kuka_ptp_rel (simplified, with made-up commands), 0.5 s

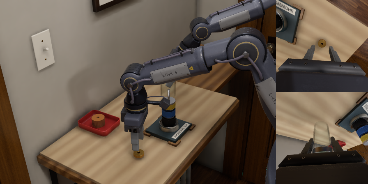R joints -23 31 -2 86 -18 41 -1, 580 -41 987, 44 25 -87, -49 87 0, 57. L joints -25 40 -45 75 8 70 0, 545 274 931, 0 0 -100, -24 97 0, 48. Torso joints 436. Camera 92 1058 1627, 43 -76 -50, -88 -47 -5

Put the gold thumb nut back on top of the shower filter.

R: PTP_REL {A1 -5.16, A2 -1.83, A3 2.25, A4 -9.39, A5 0.54, A6 13.05, A7 0.51}
R: GRIP(53.0)
